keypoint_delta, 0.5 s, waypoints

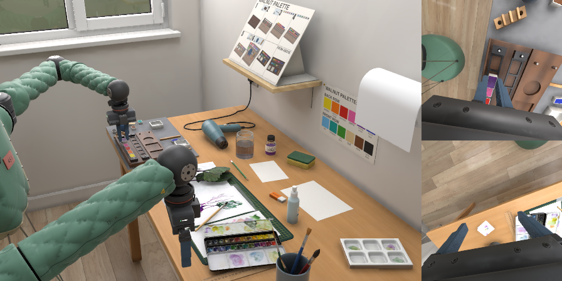R -80 666 848, 0 100 0, -24 0 97, 110. L -380 800 1732, 0 100 0, 92 0 38, 18. Base. Camera 857, -1 43 90, 100 2 0

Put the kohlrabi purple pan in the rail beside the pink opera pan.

R501500500 L500503501483500494517500508 B500500500
